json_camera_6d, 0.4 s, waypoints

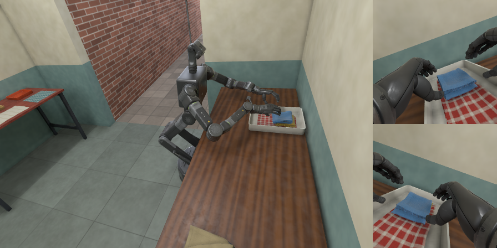R 625 -81 1448, 70 41 58, 71 -37 -59, 59, tips 15 10 125, 21 83 125, 4 84 125, -13 85 121, -28 86 109. L 665 -163 1553, 45 89 -2, -72 37 59, 59, tips 15 -10 125, 21 -84 126, 4 -84 126, -13 -84 122, -27 -86 109. Base. Camera 986, -13 -80 -58
{"right": {"position": [0.625, -0.081, 1.448], "rotation": [0.029, -0.830, 0.557, 0.712, -0.374, -0.594], "gripper": 0.059, "thumb": [0.015, 0.010, 0.125], "index": [0.021, 0.083, 0.125], "middle": [0.004, 0.084, 0.125], "ring": [-0.013, 0.085, 0.121], "little": [-0.028, 0.086, 0.109]}, "left": {"position": [0.665, -0.163, 1.553], "rotation": [-0.531, 0.256, -0.808, -0.716, 0.375, 0.589], "gripper": 0.059, "thumb": [0.015, -0.010, 0.125], "index": [0.021, -0.084, 0.126], "middle": [0.004, -0.084, 0.126], "ring": [-0.013, -0.084, 0.122], "little": [-0.027, -0.086, 0.109]}, "base": [0.000, 0.000, 0.000]}

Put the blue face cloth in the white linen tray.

{"right": {"position": [0.627, -0.087, 1.462], "rotation": [0.061, -0.806, 0.589, 0.707, -0.381, -0.596], "gripper": 0.059, "thumb": [0.015, 0.011, 0.125], "index": [0.021, 0.082, 0.125], "middle": [0.004, 0.083, 0.125], "ring": [-0.013, 0.084, 0.121], "little": [-0.027, 0.086, 0.109]}, "left": {"position": [0.673, -0.203, 1.597], "rotation": [-0.477, 0.354, -0.804, -0.727, 0.355, 0.588], "gripper": 0.059, "thumb": [0.015, -0.010, 0.125], "index": [0.021, -0.084, 0.126], "middle": [0.004, -0.084, 0.126], "ring": [-0.013, -0.084, 0.122], "little": [-0.027, -0.086, 0.109]}, "base": [0.000, 0.000, 0.000]}
